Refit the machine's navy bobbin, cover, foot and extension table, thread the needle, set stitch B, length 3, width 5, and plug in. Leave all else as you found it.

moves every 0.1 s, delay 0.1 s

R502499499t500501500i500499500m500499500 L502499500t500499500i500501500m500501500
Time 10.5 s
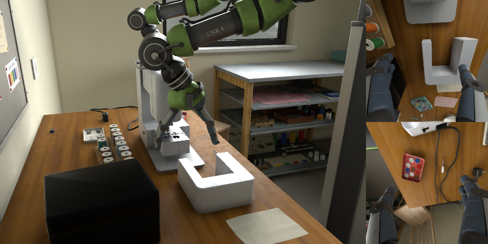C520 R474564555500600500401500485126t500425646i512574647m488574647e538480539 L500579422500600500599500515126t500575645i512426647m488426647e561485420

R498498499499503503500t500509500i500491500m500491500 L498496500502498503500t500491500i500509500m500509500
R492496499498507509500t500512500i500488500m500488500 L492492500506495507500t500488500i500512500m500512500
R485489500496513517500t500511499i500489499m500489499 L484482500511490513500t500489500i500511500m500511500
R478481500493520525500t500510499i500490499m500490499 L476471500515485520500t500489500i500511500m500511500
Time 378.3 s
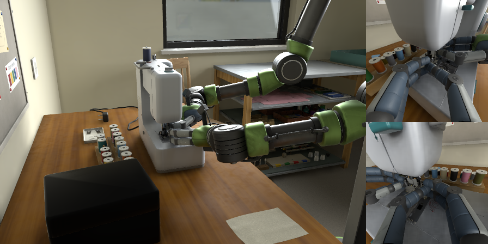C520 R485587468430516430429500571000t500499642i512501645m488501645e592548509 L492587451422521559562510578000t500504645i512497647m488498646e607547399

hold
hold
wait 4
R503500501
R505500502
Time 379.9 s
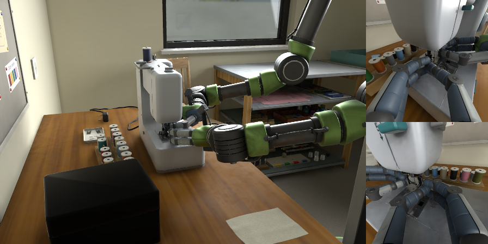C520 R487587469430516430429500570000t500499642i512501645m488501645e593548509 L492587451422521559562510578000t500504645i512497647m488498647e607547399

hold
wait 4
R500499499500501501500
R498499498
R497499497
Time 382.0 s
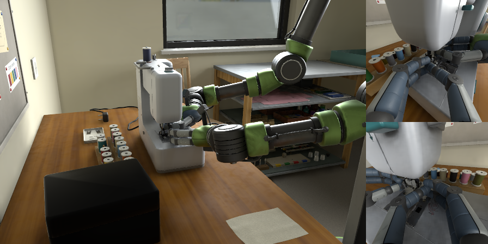C520 R484587468430515431430500571000t500499642i512501645m488501645e591548509 L492587451422521559562510578000t500504645i512497647m488498647e607547399

R496499497500503500500
R497499499
R498499501
R501499503
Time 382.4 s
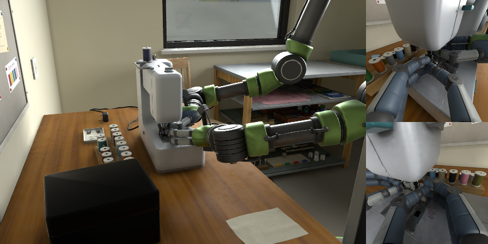C520 R482587467428515433432500573000t500499642i512501645m488501645e591548509 L492587451422521559562510578000t500504645i512497647m488498646e607547399

R503499504
R505499505
R506499505
R506499504
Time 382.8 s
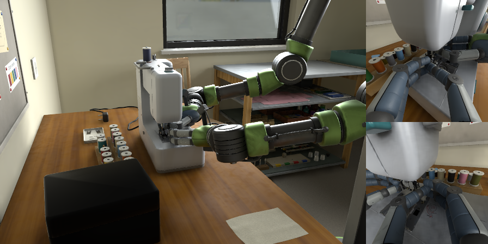C520 R483587468427515433432500573000t500499642i512501645m488501645e592548509 L492587451422521559562510578000t500504645i512497647m488498646e607547399

R507499504
R507499503
R507499503
R506499502
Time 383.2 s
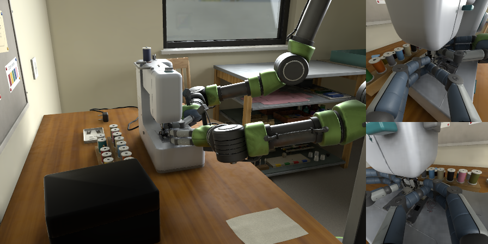C520 R484587469427515433432500574000t500499642i512501645m488501645e594548509 L492587451422521559562510578000t500504645i512497647m488498646e607547399

hold
hold
R501499500
hold
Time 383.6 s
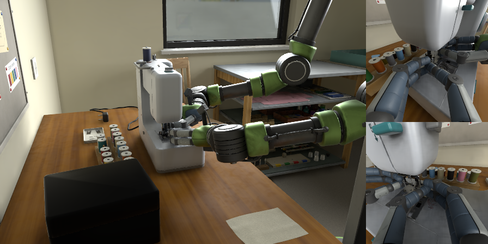C520 R486587470427515433432500573000t500499642i512501645m488501645e595549509 L492587451422521559562510578000t500504645i512497647m488498647e607547399

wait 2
R501500498500499500500
R502500496500497500500
R502500495
R503500496500497500500
R504500499
R506500501
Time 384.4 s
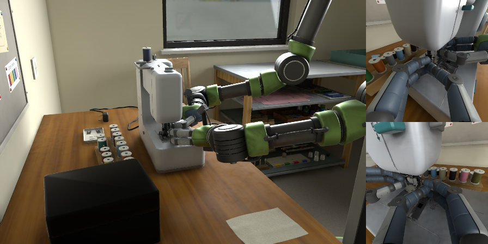C520 R486587469429515431431500572000t500499642i512501645m488501645e594548509 L492587451422521559562510578000t500504645i512497647m488498646e607547399

R507499504 L501498501500499501500
R508499505500501500500 L504497503501498501500
R507498507500502500500 L507497504501497500500
R506498507500503500500 L509497505502496500500
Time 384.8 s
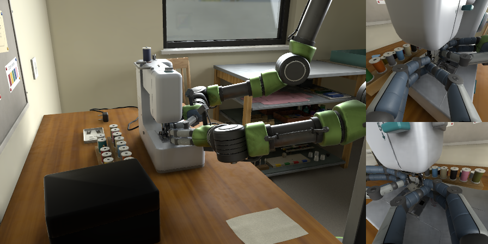C520 R488587469430516431430500571000t500499642i512501645m488501645e595549509 L492587451421521558561510579000t500504645i512497647m488497647e608547399

L508498504t500494498i500505498
Lt500493497i500506497m500506497
Lt500502501i500499500m500499500
R501499500
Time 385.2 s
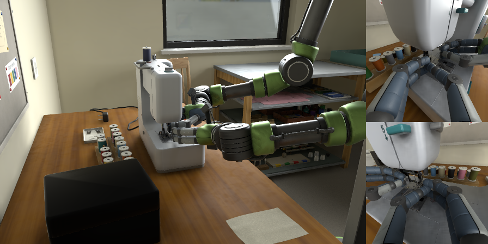C520 R489587471428516432432500573000t500499642i512501645m488501645e598549509 L494586452420520556558509581000t500503645i512497647m488497647e611548399

Lt500502500
hold
hold
Lt500499500i500501499m500501499
hold
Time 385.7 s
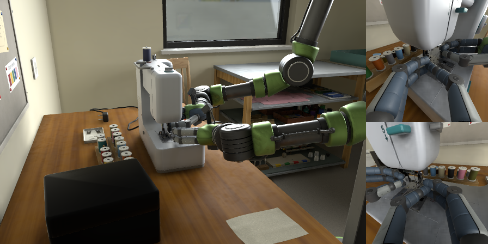C520 R489587471428516432432500573000t500499642i512501645m488501645e598549509 L494586452419520556558509581000t500505645i512496647m488496647e612548399

L501499500
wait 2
R501499500 L502498501501499500500
R501499502 L502497502503497501500
R501499503500501501500 L503496503506495502500
R501499505 L503496504507493502500
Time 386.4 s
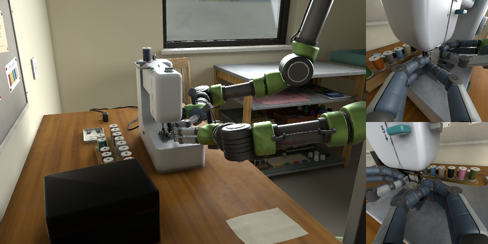C520 R489587472428516432432500573000t500499642i512501645m488501645e598549509 L494586453419519555557508582000t500504645i512496647m488496647e612549399

R502498506 L503496504507493502500
R501498507500502500500 L502497505505494501500
R501498507 L501497505504495501500
R501498507499502501500 L500498505503496500500
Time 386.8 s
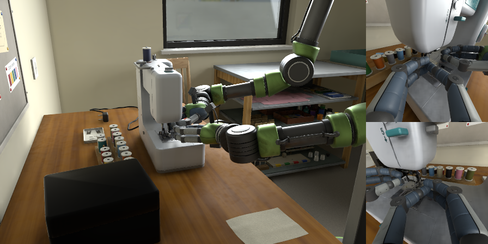C520 R489586474427515434433500574000t500499642i512501645m488501645e598549509 L495585454415514550551503586000t500504645i512496647m488496647e615549400

R501497507499502501500 L500498505502497500500
R502497507499502501500 L500499506502497500500
R502496507499503501500 L500499506501497500500
R502496507 L500499506501497500500
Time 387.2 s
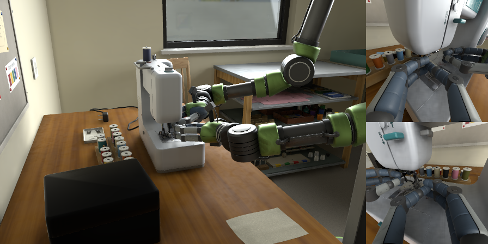C520 R489586476426514435434500575000t500499642i512501645m488501645e599549510 L495584456413513548548501588000t500504645i512496647m488496647e616549400

R502496507499503502500 L500499506500496500500
R502496507499503502500 L500499506500496500500
R502495506499503502500 L500499507500495500500
R502494505499503502500 L500499508500495500500
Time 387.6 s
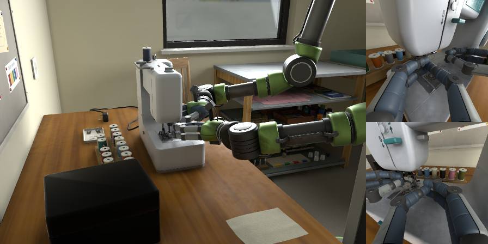C520 R489585478423512437437500577000t500499642i512501645m488501645e601550509 L494584458411513544544500590000t500504645i512496647m488496647e616549401

R503494504 L500499508500495500500
R503493503499502502500 L499499508500496500500
R503493503499502501500 L499499508500496500500
R503492502499502501500 L499499508
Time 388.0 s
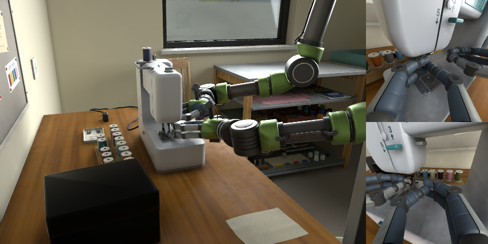C520 R490583480421510439439499579000t500499642i512501645m488501645e603550509 L494584460409513539540500592000t500504645i512496647m488496647e617550401

R503492501499501501500 L499499507500497501500t500496499i500505499m500505499
R502493501499501501500 L499499506
R502494500 L499499505500498500500t500496498
hold
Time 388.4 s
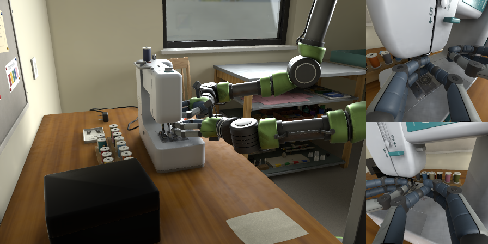C520 R490581480420509440440500580000t500499642i512501645m488501645e605550509 L493584463408512537537501593000t500504646i512497647m488497647e617549402

hold
hold
hold
hold
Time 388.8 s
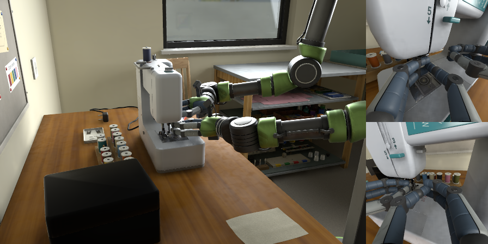C520 R490580480420509440440500580000t500499642i512501645m488501645e605550509 L493584463407513536536500593000t500504645i512497647m488497647e616549402

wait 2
R500501500
R500503499 L502499498501501501500
R499504498501499499500 L502499497
R498505498 L502499496501501501500
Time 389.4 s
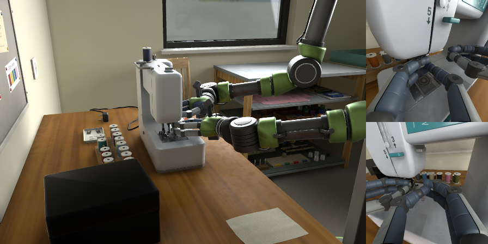C520 R490581480420509440440500580000t500499642i512501645m488501645e605550509 L493584463408513536536500593000t500504645i512497647m488497647e616549402

R498505497501498499500 L502499494501502501500
R497505497501498499500 L503500493500503500500
R496504496 L503500492500503500500
R496503496501499499500 L503500492500504500500
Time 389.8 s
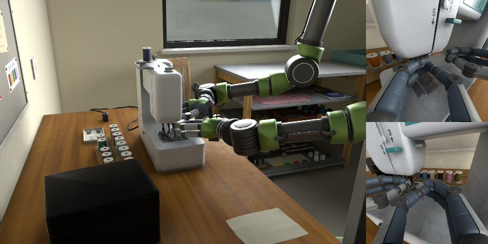C520 R489582480421510439439500579000t500499642i512501645m488501645e603550509 L493584462408512538538500592000t500504645i512497647m488497647e616549402

R496503495 L503499492500504500500
R496502495501499499500 L502499492500504500500
R496501494 L502499492500504500500
R495501494501499499500 L502499492500504500500
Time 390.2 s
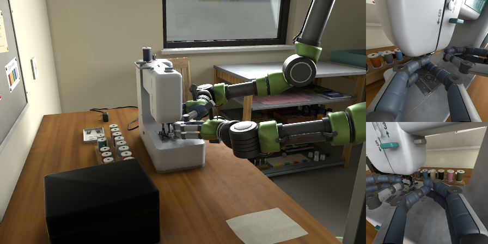C520 R488584478422511438438500578000t500499642i512501645m488501645e601550509 L494584459410512542542500591000t500504645i512497647m488497647e616549401

R496501494501498499500 L501499492500504500500
R496501494 L501499494
R497501494500498500500 L501499494500503500500i500504498
R497501493500498500500 L501499494500503501500
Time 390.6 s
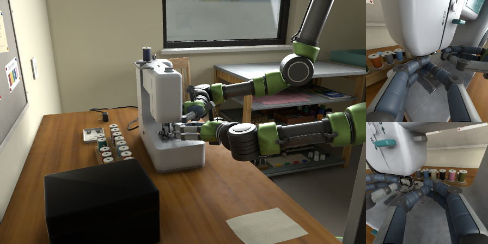C520 R486584477423513437437500577000t500499642i512501645m488501645e598549510 L494584457412512545546500589000t500504645i512497647m488497647e616549401

R497500493501497500500 L502499494500503501500
R498500492501497499500 L502499495
R499500492 L502498495501502501500
R499501492501498499500 L502498494501502501500
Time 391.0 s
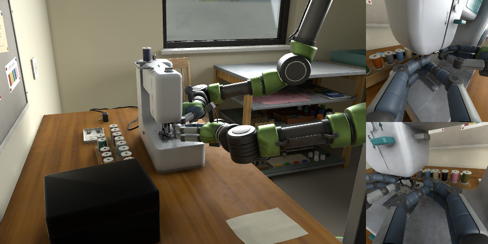C520 R485585474425513435434500575000t500499642i512501645m488501645e596549510 L494584456413511548548500588000t500504645i512497647m488497647e615549400

R499501492501498499500 L502498494
R500501492 L502499494500502501500
R501501492 L501499495500502501500
R502501493501499500500 L501499495500503501500
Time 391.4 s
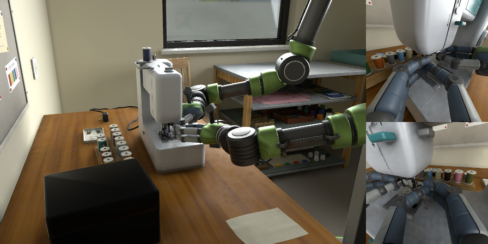C520 R485585472427515434433500574000t500499642i512501645m488501645e594548510 L495584454414510550550500587000t500504645i512497647m488497647e615549400

R502501493 L501498494
R502501493501499499500 L501499494501502501500
R502501494500499499500 L500498493501502501500
R502501495 L499498493501503501500
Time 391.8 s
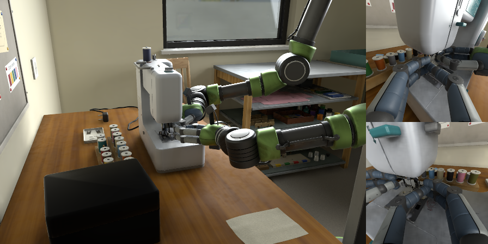C520 R485586470427516433432500574000t500499642i512501645m488501645e594548509 L495584452415509552552500585000t500504645i512497647m488497647e614549399

R502501496 L498497492
L497498493
L496498494
L495498495
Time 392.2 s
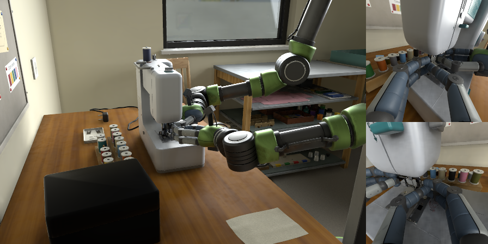C520 R485587468428516433432500573000t500499642i512501645m488501645e594548509 L494583450416508554554500584000t500504645i512497647m488497647e612549399

L495497495
L494498495
L494498496
L494499497
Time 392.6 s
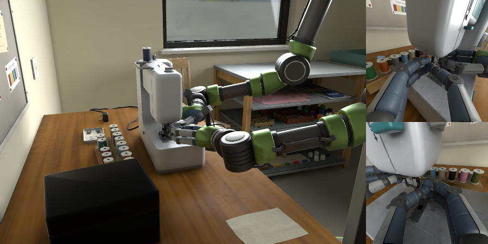C520 R485587468428516433432500573000t500499642i512501645m488501645e594548509 L492583449416508554554500584000t500504645i512497647m488497647e610548399

L494500498
L494500499
L494500500
R500498501 L495501502
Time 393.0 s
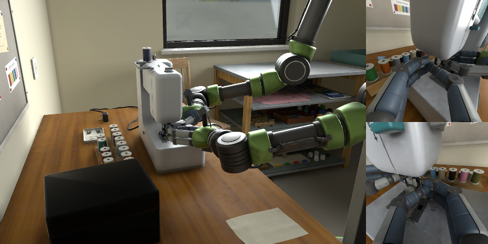C520 R485587468428516433432500573000t500499642i512501645m488501645e594548509 L490583448416508554554500584000t500504645i512497647m488497647e608547398

R500498502 L497502503
R500497502 L498501503t500495498i500505498m500505498
Lt500494498
Lt500493497i500506497m500506497
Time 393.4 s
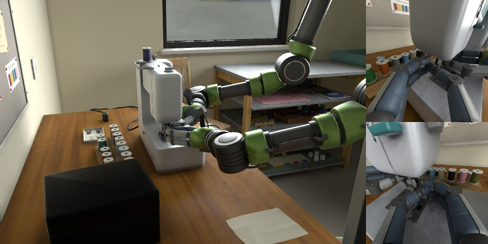C520 R485586469428516433432500573000t500499642i512501645m488501645e594548509 L488584449416508554554500584000t500504645i512498647m488498647e606547399

R501499500 Lt500492497i500507497
Lt500495498i500505498m500504498
Lt500496498i500504498
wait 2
Lt500495498i500505498
Lm500505498
Lt500494498
Lt500493497i500506497m500506497
Lt500492496i500507497
Lm500507497
Lt500494498i500506498m500505498
R501499501 Lt500496498i500504498m500504498
R500498503500500501500
R500497505 Lt500496498
R499497507500501501500 Lt500495498i500505498
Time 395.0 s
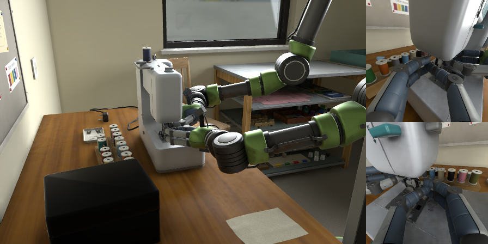C520 R485586470428516433432500573000t500499642i512501645m488501645e594548509 L488584449416508554554500584000t500504645i512497647m488497647e605547399

R499498508499501501500 Lt500494498m500505498
R499498508499502501500 Lt500494497i500506497m500506497
R499498508499502501500 Lt500493497i500507497
R500499507499502501500 Lt500492496m500507497
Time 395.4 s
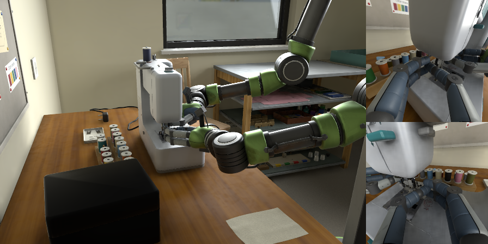C520 R484585472427514434433500574000t500499642i512501645m488501645e594548510 L488584449416508554554500584000t500503645i512497647m488497647e605547399

R500499506499502501500 Lt500491496i500508497m500508497
hold
hold
Li500508496
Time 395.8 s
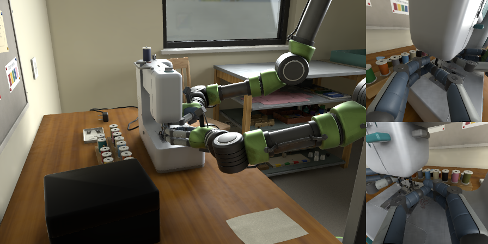C520 R484585474425513435434500575000t500499642i512501645m488501645e594548510 L488584449416508554554500584000t500503645i512498647m488498647e605547399

hold
R501499500
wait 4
Rt500512492i500489494m500489494
Rt500506496i500494497m500494497
Rt500500499i500499500m500499500
Rt500497501i500502501m500503501
Ri500502501
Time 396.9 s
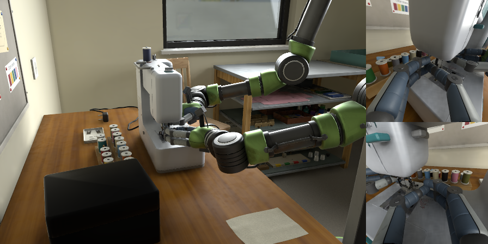C520 R484585474425513435434500575000t500497643i512502645m488502645e594548510 L488584449416508554554500584000t500503645i512498647m488498647e605547399

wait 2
Lt500502500i500498499m500498499
Lt500503500i500497500m500498500
Lm500498500
Lt500501500i500500499m500500499
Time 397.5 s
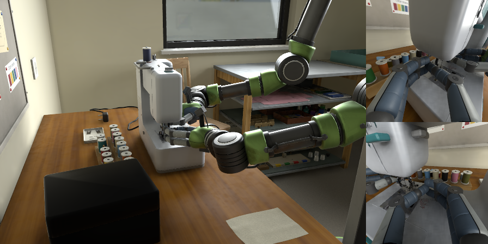C520 R484585474425513435434500575000t500495643i512503646m488504646e594548510 L488584449416508554554500584000t500504645i512496647m488496647e605547399

Lt500499499i500501499
Lm500501499
Lt500498499i500502499m500502499
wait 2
R503499500501499500500t500497501i500503500m500502500 L501499499500501500500
R506499501t500492502i500508501m500507501
R509499501501499499500t500488502i500511501m500511501 L501499498
R512499502501499499500i500510501m500510501 L501499498
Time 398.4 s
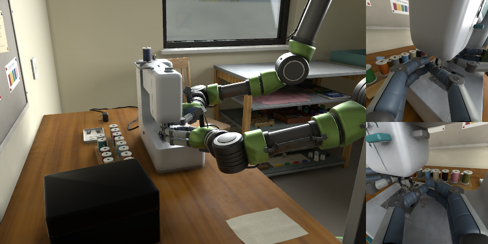C520 R484585474426513434434500575000t500493644i512506646m488506646e594548510 L488584449417509555555500584000t500504644i512496646m488496646e605547399

R514499501501499499500i500506500 L501499497
R516499501501499499500 L501499497t500493499i500507499m500507499
R516500500m500501500 L501499497t500490497i500509498m500509498
R516500499500499500500 L501499497i500509497m500509497
